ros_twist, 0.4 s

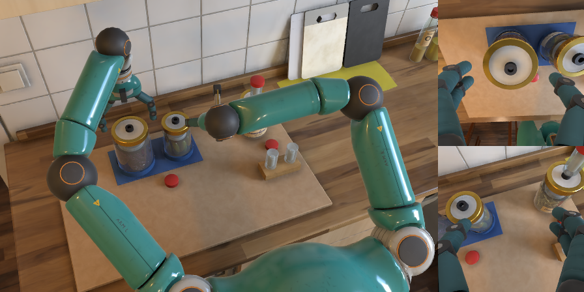R 529 56 189, 68 -13 -72, -17 -99 2, 113, tips 0 -66 146, 12 64 146, -12 64 146. L 585 269 190, -1 0 -100, 0 -100 0, 108, tips 0 64 145, 12 -62 147, -12 -62 146. Base. Camera -211 270 1021, 61 -19 -77, -27 -96 2

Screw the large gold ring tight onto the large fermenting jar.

right_twist: {linear: {x: -0.019, y: 0.233, z: -0.080}, angular: {x: -0.02, y: -0.47, z: 0.45}}
right_gripper: {position: 0.113}
right_thumb: {thumb_x: 0.000, thumb_y: 0.000, thumb_z: 0.000}
right_index: {index_x: 0.000, index_y: 0.000, index_z: 0.000}
right_middle: {middle_x: 0.000, middle_y: 0.000, middle_z: 0.000}
left_twist: {linear: {x: -0.001, y: -0.001, z: 0.006}, angular: {x: 0.00, y: 0.00, z: 1.63}}
left_gripper: {position: 0.109}
left_thumb: {thumb_x: 0.000, thumb_y: 0.000, thumb_z: 0.000}
left_index: {index_x: 0.000, index_y: 0.000, index_z: 0.000}
left_middle: {middle_x: 0.000, middle_y: 0.000, middle_z: 0.000}
cmd_vel: {linear: {x: 0.000, y: 0.000}, angular: {z: 0.000}}
